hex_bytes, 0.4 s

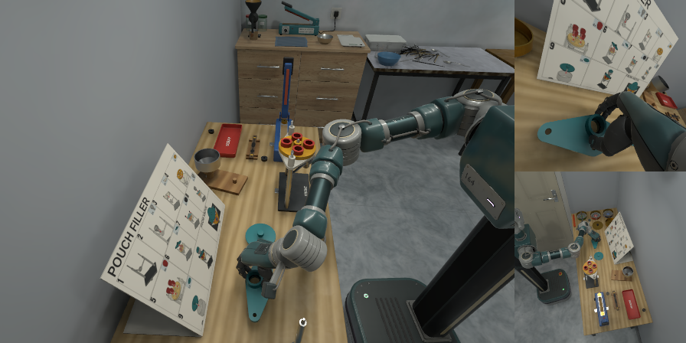R -2 675 368, 0 100 0, -84 0 54, 36, tips 15 21 124, 24 73 126, 7 73 125, -10 40 60, -21 40 55. Base. Camera 734, 0 65 76, 100 0 0

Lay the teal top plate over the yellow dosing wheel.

6469CD3B57FF8037D3C578008008008008008008008008008018067EF7F980A7E2800800800
